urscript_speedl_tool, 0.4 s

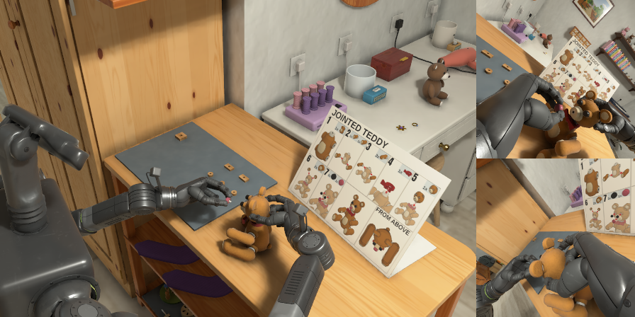R 48 880 938, -86 27 44, 46 0 89, 34, tips 14 19 123, 14 91 124, 6 45 63, -10 43 56, -22 41 51. L -41 897 997, 90 17 -41, -42 2 -91, 9, tips 15 -35 124, 24 -58 125, 6 -59 125, -10 -43 56, -22 -42 51. Base. Camera 1028, 0 61 80, 100 1 0

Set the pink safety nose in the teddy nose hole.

speedl(in_tool([0.000, 0.000, 0.000, 0.00, 0.00, 0.00]), a=5) # right
rq_move(205) # right
set_thumb([0.000, 0.000, 0.000]) # right
set_index([0.000, 0.000, 0.000]) # right
set_middle([0.000, 0.000, 0.000]) # right
set_ring([0.000, 0.000, 0.000]) # right
set_little([0.000, 0.000, 0.000]) # right
speedl(in_tool([0.013, 0.012, 0.065, 0.01, 0.33, -0.02]), a=5) # left
rq_move(255) # left
set_thumb([0.000, 0.000, 0.000]) # left
set_index([0.000, 0.000, 0.000]) # left
set_middle([0.000, 0.000, 0.000]) # left
set_ring([0.000, 0.000, 0.000]) # left
set_little([0.000, 0.000, 0.000]) # left
set_base([0.000, 0.000, 0.000])
